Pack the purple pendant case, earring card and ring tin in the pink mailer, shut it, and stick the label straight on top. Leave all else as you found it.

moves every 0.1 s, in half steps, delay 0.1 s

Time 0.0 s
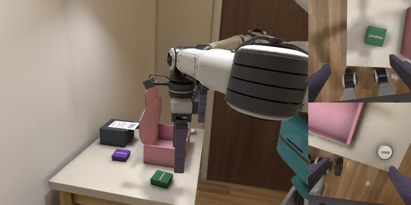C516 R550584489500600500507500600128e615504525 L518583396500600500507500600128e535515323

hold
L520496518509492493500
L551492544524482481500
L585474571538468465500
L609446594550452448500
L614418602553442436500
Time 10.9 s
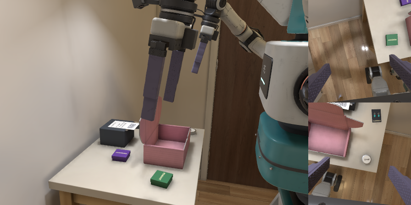C516 R544535495478597508520497598128e612505529 L503539370485599505534500594128e530483294

hold
hold
R480516514500500500460
R455532529498500502460
R436546542496500502460
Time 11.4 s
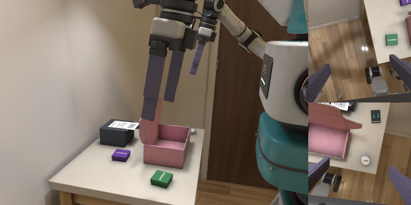C516 R541538497478597508520497598128e612506529 L503539370485599505534500594128e530483294

R425552549
R418552554498498500460
R414548556498494500477e457506495
R414552554500492500500
R417556550500492498500
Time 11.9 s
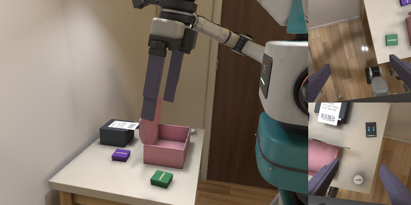C516 R519551511478598504518500598085e603510529 L503539370485599505534500594128e530483294

R423566545500490498500
R428576538502488498500
R435586532502488496500
R441592527500490496500e443528480
R446596522500490498500e449528480
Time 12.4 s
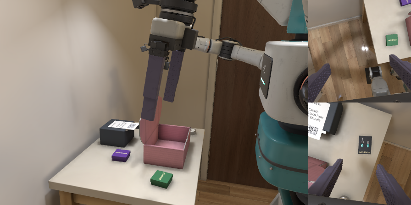C516 R500572522483599501507500600074e587516525 L503539370485599505534500594128e530483294

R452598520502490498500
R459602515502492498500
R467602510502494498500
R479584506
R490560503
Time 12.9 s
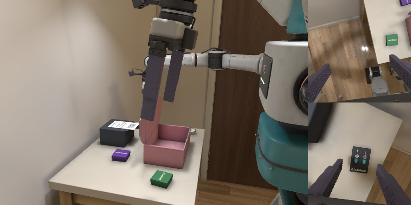C516 R489600526487599500500500600074e573526518 L503539370485599505534500594128e530483294

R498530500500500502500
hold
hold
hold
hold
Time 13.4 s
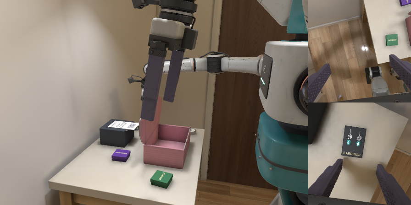C516 R488605526486599500500500600074e572530517 L503539370485599505534500594128e530483294

R496500498
R475500489
R451502479
R439508475500498500500
R441514477
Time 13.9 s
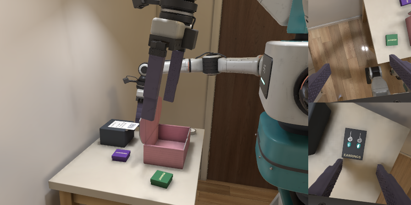C516 R481606523486599500500500600074e566531512 L503539370485599505534500594128e530483294

R464524484
R489532495
R498522502
hold
R500502500
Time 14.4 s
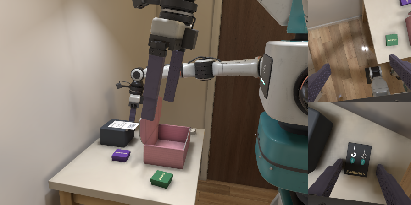C516 R475611521486599500499500600074e556535501 L503539370485599505534500594128e530483294

R500502500500500500472
hold
hold
hold
hold
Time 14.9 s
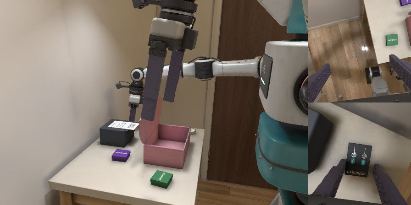C516 R474611521486599500499500600050e556535501 L503539370485599505534500594128e530483294

hold
hold
R500502500500500500496
hold
hold
R500502500500500500525
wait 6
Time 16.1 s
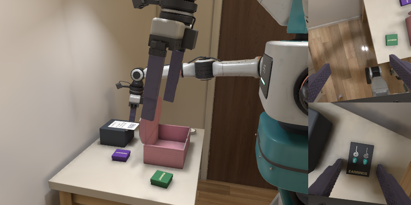C516 R475611521486599500499500600074e556535501 L503539370485599505534500594128e530483294

hold
R500474500
R500444500498500504500e517466528
R496414500495496513500e535454546
R492410499494494517500
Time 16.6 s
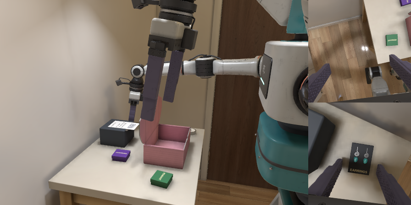C516 R474605521485599500499500600075e558531504 L503539370485599505534500594128e530483294

R482460498497498508500
R471518497502502496500
R471546495503504490500
R494550501503504490500
R511546505503504492500
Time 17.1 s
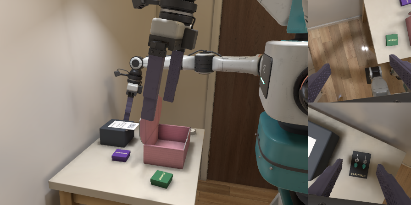C516 R469599520482598498498502600075e553529498 L503539370485599505534500594128e530483294

R509528507503502494500
Re492504485
R500500498e502500504
hold
hold
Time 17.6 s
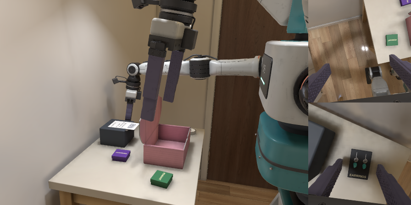C516 R471605520486599500499500600075e549532490 L503539370485599505534500594128e530483294

R498514500500502500500e494506483
R500528502e488514467
R502530502e496514484
R502524500500500500500e505512509
R502512500e509508511
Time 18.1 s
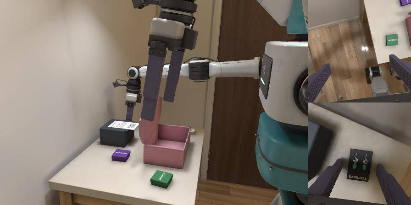C516 R471610521486599500500500600075e547534487 L503539370485599505534500594128e530483294

Re503502506
R500504500500500500471e497502492
Re491500477
hold
Re496502486
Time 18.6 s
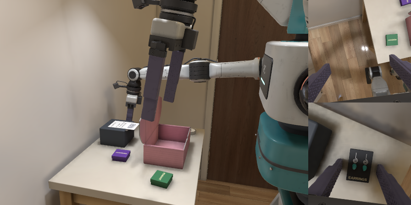C516 R471611521486599500500500600075e547535487 L503539370485599505534500594128e530483294

hold
R500504498
hold
hold
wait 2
R496474498e518490536
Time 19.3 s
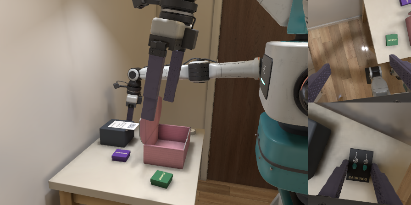C516 R471611521486599500500500600050e546535485 L503539370485599505534500594128e530484294

R500446500e535476575
R517438504500502500500e551472591
R530452501498504500500
R536460498498504498500
R538456498
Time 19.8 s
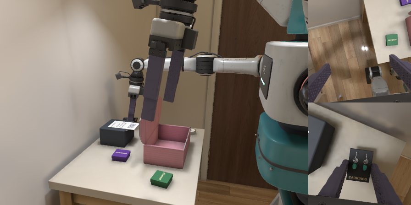C516 R475599522486599501503499600050e557530503 L503539370485599505534500594128e530484294

R560452497498504498500
R582448499498508498500
R596448497498508498500e592476566 Le500500500
R602450492498508496500e593478554
R603452482498508496500e587480542
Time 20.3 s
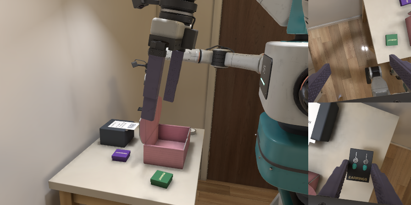C516 R496585521486599502509500600050e577524521 L503539370486599505534500594128e530484294

R602456474498508496500
R600464460498508496500
R592472443498508498500
R572490421500508498500
R549510404500506498500
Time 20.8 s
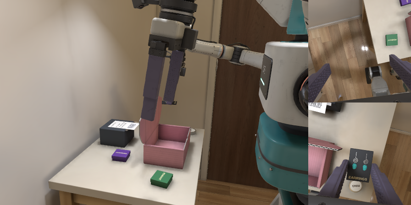C516 R522575510487599502518500598050e601521530 L503539370485599505534500594128e530484294

R526526394498506498500e486498498
R508536390498506500500
R498542392498506500500
R494546396498506500500
R490538415498504502500
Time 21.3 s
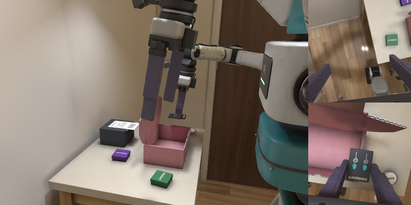C516 R527584482487599504524500597050e595522528 L503539370485599505534500594128e530483294

R491526437500504502500
R496514464
R498506486
hold
hold
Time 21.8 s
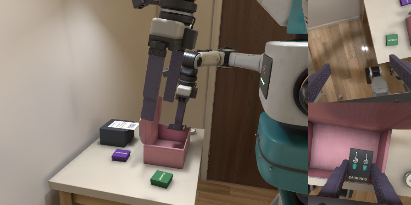C516 R526589470486599504526500596050e584525524 L503539370485599505534500594128e530483294

R504530502
R506562501498498500500e508522503
R504578502e506528501
R502578502e502534498
R502564500e500524498
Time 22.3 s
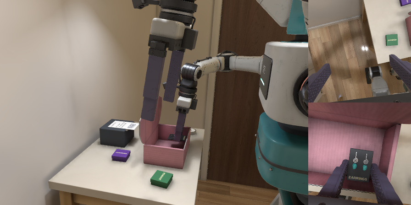C516 R527603470487599503525500597050e585529525 L503539370485599505534500594128e530484294

R502542500500500500510e500518498
R500520500500500500509e498508498
Re498502498
hold
hold
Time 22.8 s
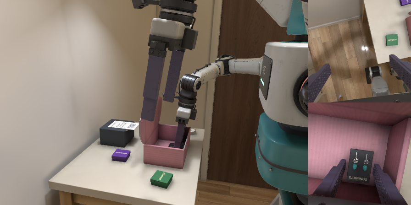C516 R527610470487599503526500597059e585533524 L503539370485599505534500594128e530484294

hold
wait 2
R500472500 L482514522500512502460
R500440500 L463528547498524502460
R500416502 L447542564496534502460
R501402506 L436550574498540504460e453500564
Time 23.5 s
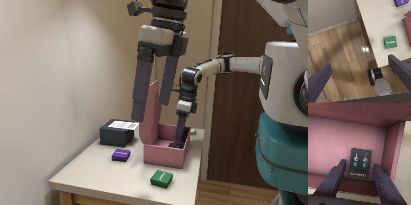C516 R527602470486599503526501597059e585531525 L498543377485599506545501589112e527483298

R505402526500494500500 L430556574498538504478
R510412551500488502500 L425560569498536504500
R514424573500486502500 L421562563500534504500
R518432583500486502500 L420564557502530504500e458532559
R520438586500486502500 L422566557502530502500
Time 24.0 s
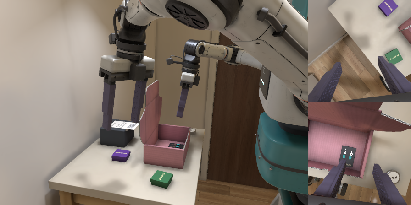C516 R529577483484599502517501599059e595521528 L478560396486599509573504568079e513488317

R522440588500482502500 L426568561500532502500
R518442590500472504500 L436570570500536502500
R514446587503464506500 L451570578502540502500
R508458570502464504500 L474568588502546500500e480552585
R505470548502472504500 L495564595502550500500e488550590
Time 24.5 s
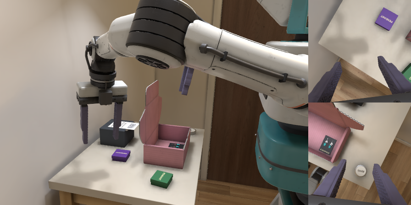C516 R534561507480598497492501600059e614520531 L461579415491599514592503539079e502501337

R503484526502486502500 L516558601502552500500e496552589
R501496508502496500500 L534552601502552498500e506550588
L543550598502552498500e512550591
L546550589502548498500e520546584
R500500500 L535548560502532500500
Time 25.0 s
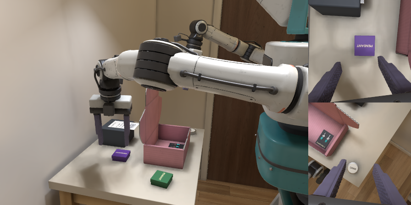C516 R535558511480598496482500598059e616520531 L469595442502599516600500491079e502516363

L518544532502516502500
L505528511
hold
L500500500500500500500
hold
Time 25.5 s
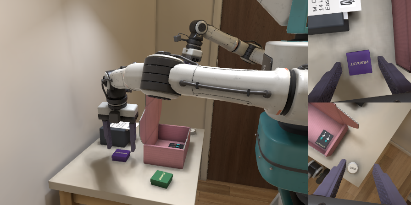C516 R535558511480598496482500598059e616519531 L473602448504599517598500479079e505522372

L500500500
L500502498
L498518498
L498536498
L498538498
L498530500
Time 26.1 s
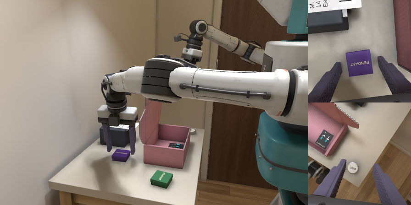C516 R535558511480598496482500598059e616519531 L472606448504599517598500479079e505525372

L500516500
hold
L500500500
L500500500502500500472
hold
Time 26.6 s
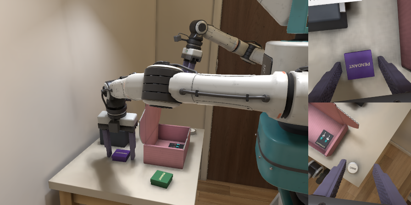C516 R535558511480598496482500598059e616519531 L472610448504599517598500479079e505528372

hold
hold
hold
hold
hold
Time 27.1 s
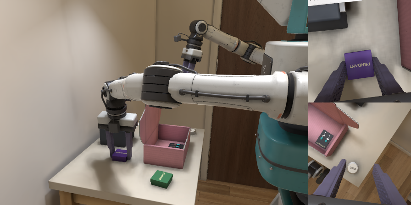C516 R535558511480598496482500598059e616519531 L472610448504598518598500479054e505528372

L500500500500500500496
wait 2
R506526499500506500518 L498472496500498500500
R514554496500514500500 L495442489500492498500
R522578496500522498500 L487430457499478490500e486456461
R526592495500526498500e536516498 L486432427498464482500e481454436
R526600495500528498500 L496436410497454478500e480454412
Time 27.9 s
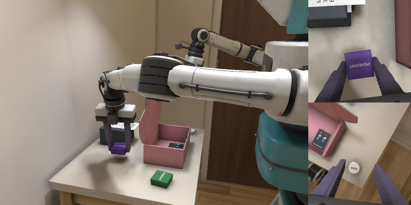C516 R537569511480598498492500600073e621523531 L471600444505598518599497487054e503521367

R525598493500528498500 L514440408498448480500
R526600495500528498500 L538448413496446484500
R524594495500526498500 L559452421497446488500
R522574496500520498500 L579458433495446493500e517444401
R516552496500514500500 L590466445495446494500e523444423
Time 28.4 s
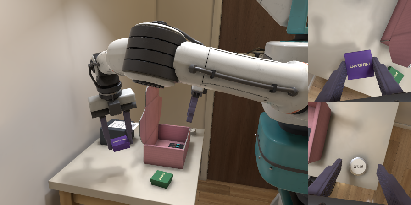C516 R544596509483598503519500598077e627527531 L477584420510597521592483535054e500508338

R508528499 L599476469494446497500e525446453
R502508500500502500500 L602484494492446501500e523442493
L594498528491448505500e519442546
L581510559491450507500e517448595
L566520581491456507500e519460627
